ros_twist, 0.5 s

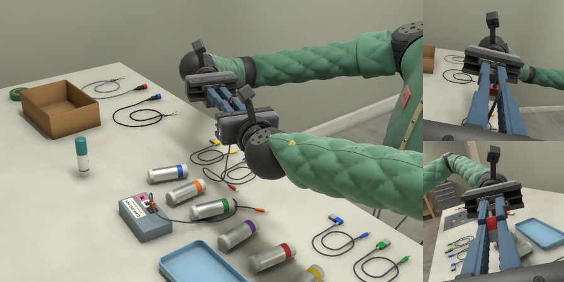R 621 207 203, -34 94 0, 94 34 0, 12. L 613 230 210, 33 -94 -3, -94 -33 1, 12. Camera 632 1162 651, 2 -87 -49, -100 -3 2

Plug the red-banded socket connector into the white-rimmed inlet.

right_twist: {linear: {x: -0.001, y: 0.000, z: -0.001}, angular: {x: -0.01, y: 0.00, z: 0.00}}
right_gripper: {position: 0.027}
left_twist: {linear: {x: -0.001, y: 0.000, z: 0.000}, angular: {x: -0.01, y: 0.00, z: 0.00}}
left_gripper: {position: 0.000}
